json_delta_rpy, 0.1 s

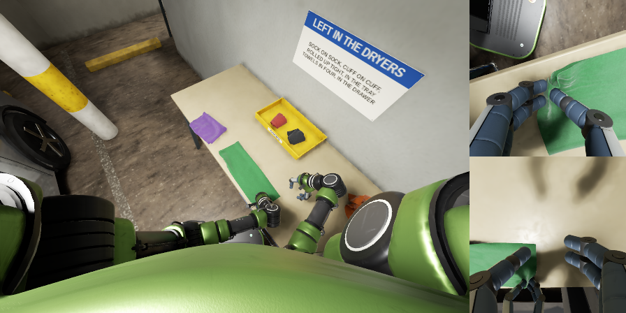R 333 -317 917, -8 12 -99, -78 -62 -2, 42, tips 0 -30 145, 12 29 146, -12 29 147. L 283 -132 839, 8 2 -100, 97 22 8, 2, tips 0 11 147, 12 -8 147, -12 -8 148. Base. Head 0 63. Camera 94 -1 1784, 45 0 -89, 0 -100 0

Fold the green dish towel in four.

{"left": {"position": {"x": 0.2, "y": -0.4, "z": 0.1}, "grip": 0.00, "index": {"index_x": 0.0, "index_y": 1.3, "index_z": -0.2}}}
